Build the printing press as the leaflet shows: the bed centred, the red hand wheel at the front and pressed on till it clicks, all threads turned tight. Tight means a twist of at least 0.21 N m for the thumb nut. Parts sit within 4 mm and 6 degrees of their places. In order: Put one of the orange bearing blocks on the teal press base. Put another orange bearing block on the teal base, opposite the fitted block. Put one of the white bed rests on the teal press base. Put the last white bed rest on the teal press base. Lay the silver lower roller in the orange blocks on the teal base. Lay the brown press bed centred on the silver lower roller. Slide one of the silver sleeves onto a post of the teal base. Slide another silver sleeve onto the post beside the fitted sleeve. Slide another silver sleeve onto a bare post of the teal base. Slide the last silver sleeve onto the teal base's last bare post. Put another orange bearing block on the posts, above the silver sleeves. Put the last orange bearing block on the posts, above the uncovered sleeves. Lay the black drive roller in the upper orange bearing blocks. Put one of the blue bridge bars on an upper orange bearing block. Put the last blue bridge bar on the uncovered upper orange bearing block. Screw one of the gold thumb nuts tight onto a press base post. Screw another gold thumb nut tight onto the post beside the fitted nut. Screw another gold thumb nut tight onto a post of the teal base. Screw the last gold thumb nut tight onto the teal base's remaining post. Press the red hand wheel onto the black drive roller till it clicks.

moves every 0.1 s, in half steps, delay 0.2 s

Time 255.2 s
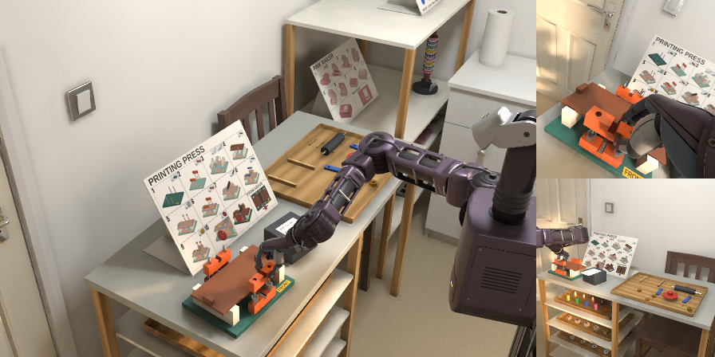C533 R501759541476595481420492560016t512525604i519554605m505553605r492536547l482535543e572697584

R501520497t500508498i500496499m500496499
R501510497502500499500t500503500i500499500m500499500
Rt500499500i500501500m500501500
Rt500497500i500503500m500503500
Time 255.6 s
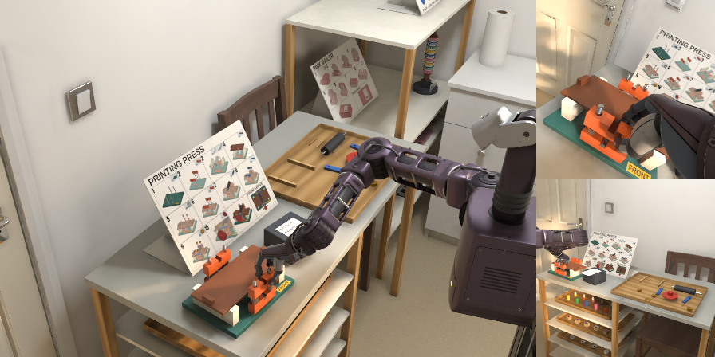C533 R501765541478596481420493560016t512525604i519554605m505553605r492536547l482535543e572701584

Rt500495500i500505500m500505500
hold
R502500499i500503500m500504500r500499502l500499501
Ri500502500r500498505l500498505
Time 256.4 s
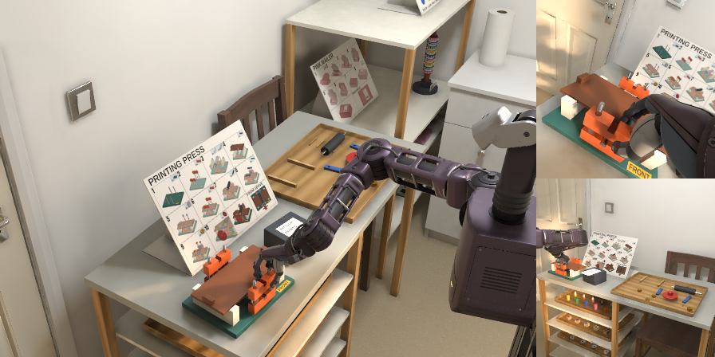C533 R501765542478596482420493560028t512519604i520560605m505560605r492534551l482533546e571700583

R526422545502500499500l501499502
R540440572504498495500r500500502l500500502
R550468591506498494500
R554490598506498494500r500500502
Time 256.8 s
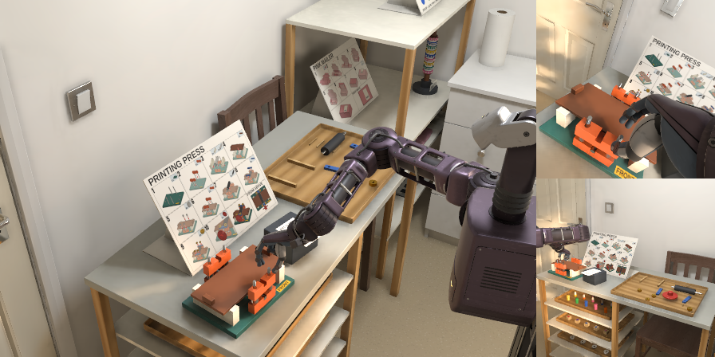C533 R503754545478596482420493560029t513518604i520560605m505561605r492534553l482532549e575693587

R555504600504498495500r500500502
R555508600503496493500
R556510602506496494500
R556510602506498494500
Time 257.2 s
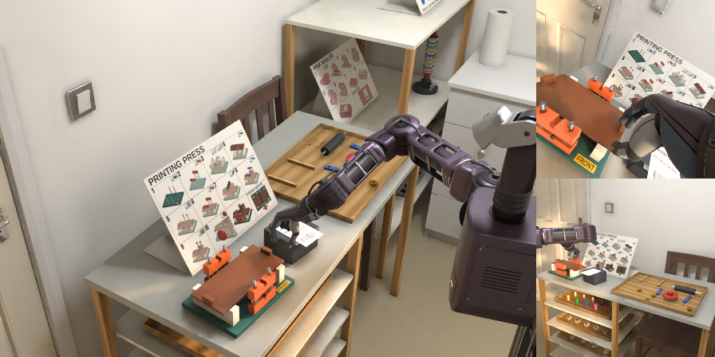C533 R512750564482597485419494558029t513518604i520560605m505561605r492534555l482533550e592691597

R556510602506498494500
R554510601506498494500
R547510591504498495500
R540512576505498497500
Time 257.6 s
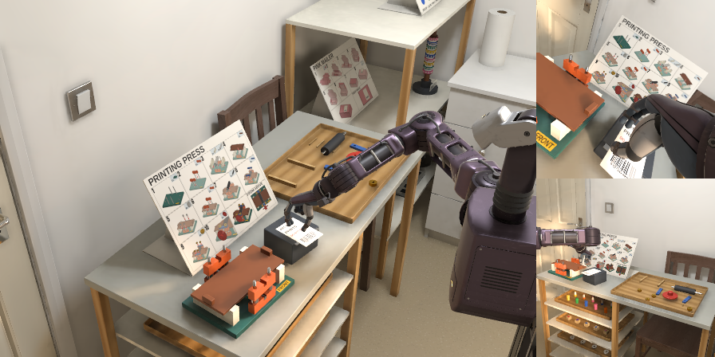C533 R523752584486598487418496556029t513518604i520560605m505561605r492534556l482533550e609691603

R532510555
R521508537502500499500
R512504519
hold
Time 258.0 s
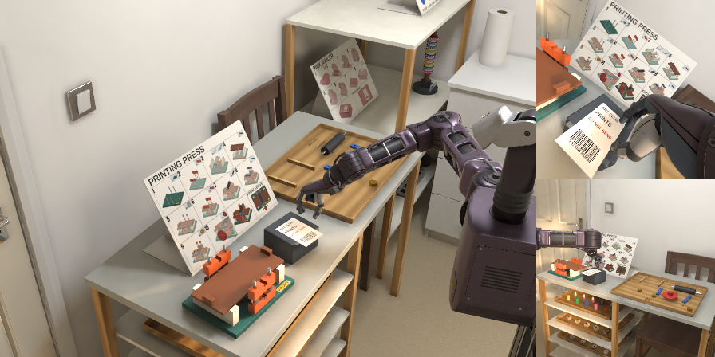C533 R531755600489599490417496555029t513518604i520560605m505561605r492534556l482533550e619692604

hold
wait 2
R499500498
B501498500
B503491500
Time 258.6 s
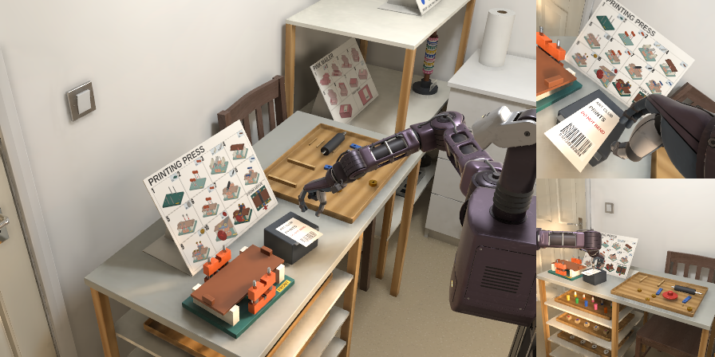C533 R533755603489599490417497555029t513518604i520560605m505561605r492534556l482533550e621692604

B507482500
B510472499
B513464499
B516456499
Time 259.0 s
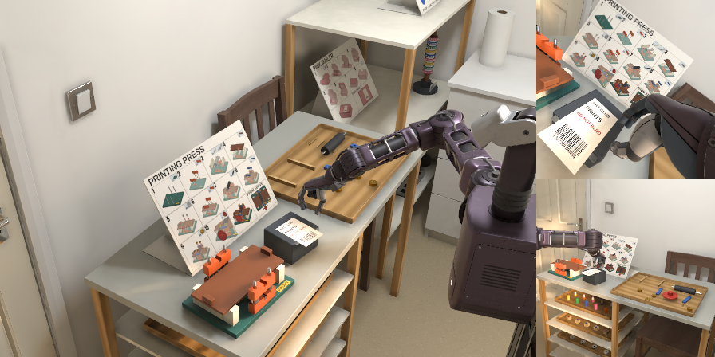C533 R532755606489599490417496555029t513518604i520560605m505561605r492534556l482533550e621692608

B518450499
B520445498
B521443498
B521442499
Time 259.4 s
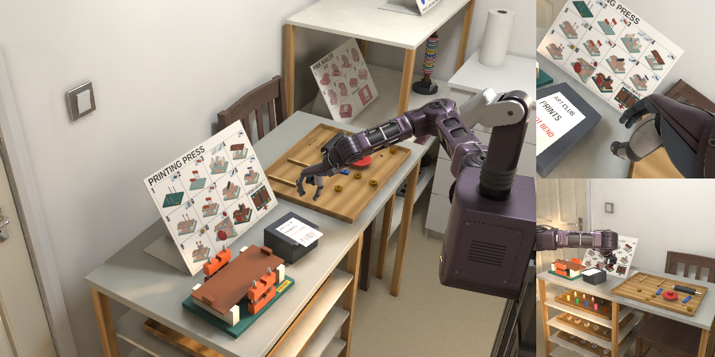C533 R532755626489599490417497556029t513518604i520560605m505561605r492534556l482533550e620692627

B521442499
B521444499
B520447498
B517453499
